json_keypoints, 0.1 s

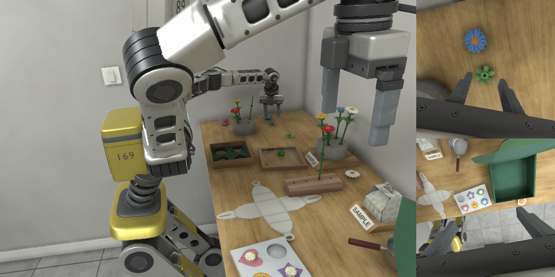R 323 -461 1243, 0 0 -100, 0 -100 0, 110. L 552 523 857, 8 15 -98, 87 -49 0, 49. Base. Camera 80 -827 1418, 9 90 -43, 99 -14 -9
{"right": {"points": [323.2, -461.4, 1363.2, 323.2, -396.3, 1243.3, 323.2, -526.3, 1243.2]}, "left": {"points": [541.9, 504.6, 975.2, 581.9, 506.0, 856.9, 521.7, 539.7, 857.1]}, "base": [0.0, 0.0, 0.000]}

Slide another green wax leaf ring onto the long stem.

{"left": {"points": [541.1, 505.3, 970.2, 581.0, 506.5, 851.9, 520.9, 540.3, 852.1]}}
